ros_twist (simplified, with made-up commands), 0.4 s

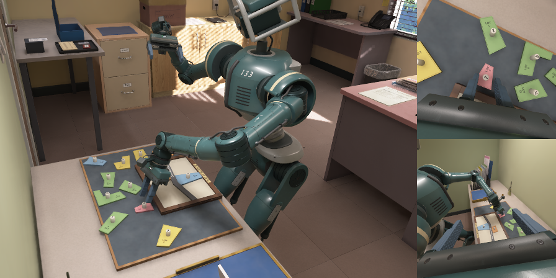R 296 -255 434, 21 91 -35, 97 -17 15, 110. L 509 92 63, 41 7 -91, 18 -98 0, 34. Base. Camera 787 1065 838, -41 -78 -48, -89 45 4

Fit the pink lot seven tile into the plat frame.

right_twist: {linear: {x: 0.000, y: 0.000, z: 0.000}, angular: {x: 0.00, y: 0.00, z: 0.00}}
right_gripper: {position: 0.110}
left_twist: {linear: {x: 0.001, y: 0.000, z: -0.014}, angular: {x: 0.00, y: 0.00, z: 0.00}}
left_gripper: {position: 0.034}
cmd_vel: {linear: {x: 0.000, y: 0.000}, angular: {z: 0.000}}
